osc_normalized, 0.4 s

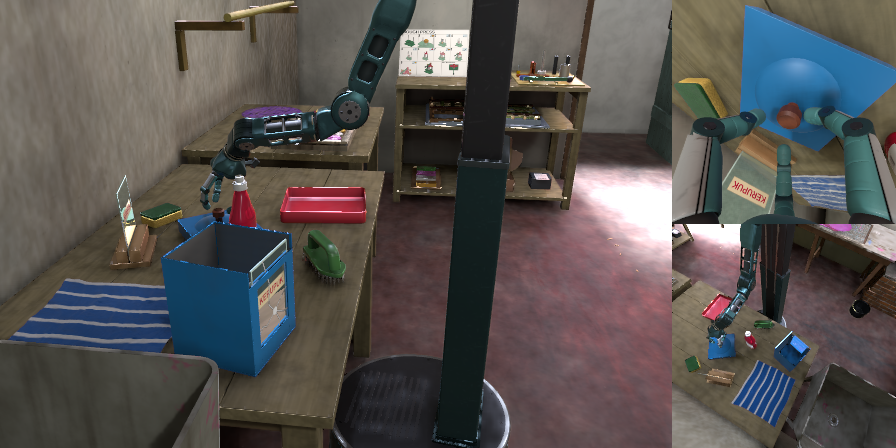R 569 45 860, 33 10 -94, -56 82 -12, 53, tips 0 -34 152, 31 18 153, -30 17 153. Base. Camera -139 1359 1431, 25 -88 -40, -96 -27 -1

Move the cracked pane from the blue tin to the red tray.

[-0.013, 0.275, 0.476, -0.005, 0.009, 0.177, 0.58, 0.000, 0.061, -0.017, -0.067, -0.033, -0.021, 0.066, -0.036, -0.017, 0.000, 0.000, 0.000]
